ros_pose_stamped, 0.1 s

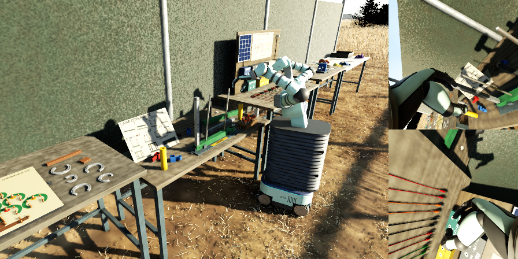R 351 -537 349, -3 -72 -69, 89 30 -34, 15, tips 14 20 90, 14 59 92, 6 36 62. L 375 499 465, 30 36 -88, -93 -8 -35, 42, tips 13 -12 105, 20 -66 105, 5 -67 105. Base. Camera -146 2043 883, 45 -80 -41, -88 -48 -2
right_pose: {position: {x: 0.3514, y: -0.5373, z: 0.3490}, orientation: {x: 0.486, y: 0.782, z: -0.340, w: 0.193}}
right_gripper: {position: 0.0146}
right_thumb: {thumb_x: 0.0140, thumb_y: 0.0202, thumb_z: 0.0902}
right_index: {index_x: 0.0143, index_y: 0.0586, index_z: 0.0920}
right_middle: {middle_x: 0.0055, middle_y: 0.0361, middle_z: 0.0620}
left_pose: {position: {x: 0.3749, y: 0.4988, z: 0.4647}, orientation: {x: -0.735, y: 0.633, z: 0.003, w: 0.242}}
left_gripper: {position: 0.0415}
left_thumb: {thumb_x: 0.0128, thumb_y: -0.0123, thumb_z: 0.1046}
left_index: {index_x: 0.0200, index_y: -0.0663, index_z: 0.1055}
left_middle: {middle_x: 0.0052, middle_y: -0.0666, middle_z: 0.1053}
base: {forward: 0.0000, left: 0.0000, turn_left: 0.000}

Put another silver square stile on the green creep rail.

right_pose: {position: {x: 0.3517, y: -0.5369, z: 0.3491}, orientation: {x: 0.486, y: 0.781, z: -0.341, w: 0.193}}
right_thumb: {thumb_x: 0.0140, thumb_y: 0.0201, thumb_z: 0.0902}
right_index: {index_x: 0.0149, index_y: 0.0587, index_z: 0.0913}
right_middle: {middle_x: 0.0055, middle_y: 0.0362, middle_z: 0.0622}
left_pose: {position: {x: 0.3753, y: 0.4993, z: 0.4643}, orientation: {x: -0.736, y: 0.633, z: 0.003, w: 0.241}}
left_gripper: {position: 0.0417}
left_thumb: {thumb_x: 0.0130, thumb_y: -0.0120, thumb_z: 0.1046}
left_index: {index_x: 0.0200, index_y: -0.0661, index_z: 0.1055}
left_middle: {middle_x: 0.0057, middle_y: -0.0661, middle_z: 0.1055}
base: {forward: -0.0151, left: -0.0526, turn_left: -0.049}
